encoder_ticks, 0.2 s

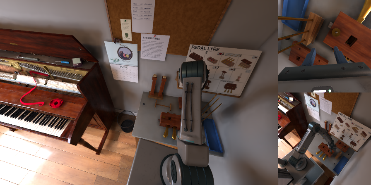R joints -12 55 -27 113 59 11 -99, 530 -136 132, 13 -23 -97, -60 76 -26, 53. Torso joints 593. Base. Camera -3 171 921, 62 18 -76, 28 -96 0
1916,2677,1738,3339,2714,2174,927,53,593,0,0,2048

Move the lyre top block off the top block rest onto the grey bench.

1824,2745,1685,3297,2669,2112,926,61,593,0,0,2048
